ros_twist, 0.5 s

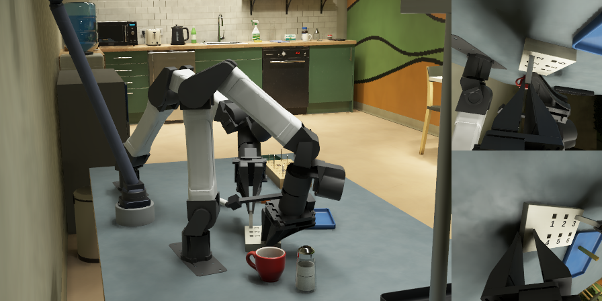R 213 -337 26, 2 41 -91, 2 91 41, 21. L 225 -231 68, -29 -70 -65, 93 -38 -1, 7. Camera -363 -1510 526, 37 90 -22, 92 -38 -2

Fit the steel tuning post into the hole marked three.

right_twist: {linear: {x: 0.000, y: 0.000, z: 0.000}, angular: {x: 0.00, y: 0.00, z: 0.00}}
right_gripper: {position: 0.021}
left_twist: {linear: {x: 0.001, y: -0.001, z: 0.004}, angular: {x: -0.01, y: -0.01, z: 0.00}}
left_gripper: {position: 0.028}
